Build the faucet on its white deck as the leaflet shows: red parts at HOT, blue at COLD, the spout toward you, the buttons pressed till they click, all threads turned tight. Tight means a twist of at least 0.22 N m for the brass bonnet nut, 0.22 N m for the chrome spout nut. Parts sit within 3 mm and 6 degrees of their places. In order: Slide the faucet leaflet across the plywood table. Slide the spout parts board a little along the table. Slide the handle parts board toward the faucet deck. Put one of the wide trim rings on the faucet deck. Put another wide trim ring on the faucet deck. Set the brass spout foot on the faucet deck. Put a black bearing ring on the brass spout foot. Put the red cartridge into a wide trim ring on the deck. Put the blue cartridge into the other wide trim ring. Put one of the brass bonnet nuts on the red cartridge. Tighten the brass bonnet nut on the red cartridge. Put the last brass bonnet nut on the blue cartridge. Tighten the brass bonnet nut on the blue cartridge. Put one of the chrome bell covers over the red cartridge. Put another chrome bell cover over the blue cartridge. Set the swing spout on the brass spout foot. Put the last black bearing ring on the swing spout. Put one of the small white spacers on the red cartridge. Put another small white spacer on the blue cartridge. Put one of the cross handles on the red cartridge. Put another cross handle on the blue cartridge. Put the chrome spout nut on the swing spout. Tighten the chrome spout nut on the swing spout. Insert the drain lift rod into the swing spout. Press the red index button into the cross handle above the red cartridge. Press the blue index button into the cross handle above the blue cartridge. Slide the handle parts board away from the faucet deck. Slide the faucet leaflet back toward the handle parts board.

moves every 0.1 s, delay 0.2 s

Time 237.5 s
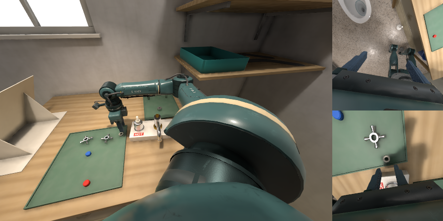C538 R443611354500600500478500598035e519554360 L408541204500600500549500587110e431498134 E439538

hold
hold
hold
hold
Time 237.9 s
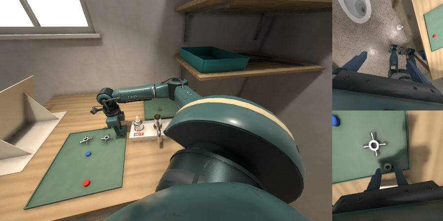C538 R440616353499600500478500598035e515557359 L408541204500600500549500587110e431498134 E439538

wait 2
R500507500
R500514500
R501514500
R500510500
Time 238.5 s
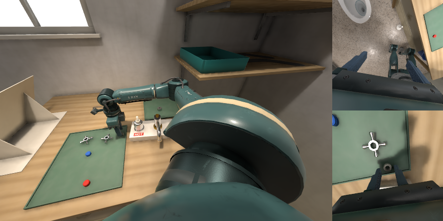C538 R440618354499600500478499598035e515557359 L408541204500600500549500587110e431498134 E439538

R500505500
hold
hold
hold
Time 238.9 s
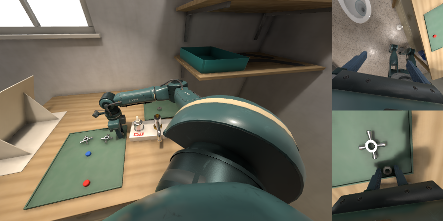C538 R440621354499600500478499598035e515559359 L408541204500600500549500587110e431498134 E439538

R500500500500500500464
hold
hold
hold
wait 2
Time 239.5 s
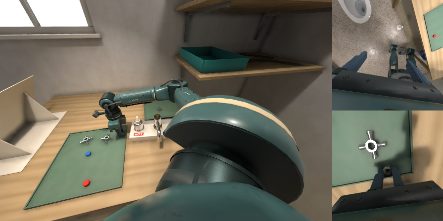C538 R440621354499600500478499598023e515559359 L408541204500600500549500587110e431498134 E439538

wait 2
R503485500
R508469501
R516459502
R524457503
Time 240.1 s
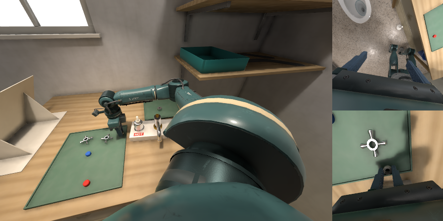C538 R441617354499600501478499598022e516558359 L408541204500600500549500587110e431498134 E439538

R529456504
R532459504
R536464505
R541470506
